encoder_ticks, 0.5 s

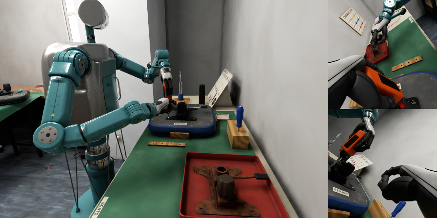R joints 2 44 -7 123 84 -32 -40, 457 -174 187, 45 49 -74, 50 55 67, 0, tips 33 78 94, 29 110 121, 5 40 64. L joints 60 29 -45 117 69 -87 -4, 436 55 240, 3 1 -100, -31 95 0, 36, tips 15 -22 124, 21 -72 126, 4 -73 125. Torso joints 300. Base. Camera 478 -994 492, -6 95 -32, 100 5 -5
2069,2543,1971,3443,2999,1684,1597,0,33,78,94,29,110,121,5,40,64,2736,2375,1533,3374,2829,1063,1998,36,15,-22,124,21,-72,126,4,-73,125,300,0,0,2048

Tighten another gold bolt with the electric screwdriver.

2071,2543,1970,3442,2999,1684,1597,0,33,78,94,29,110,121,5,40,64,2729,2377,1530,3372,2824,1071,1992,21,18,-52,114,20,-50,119,4,-67,123,300,0,0,2048
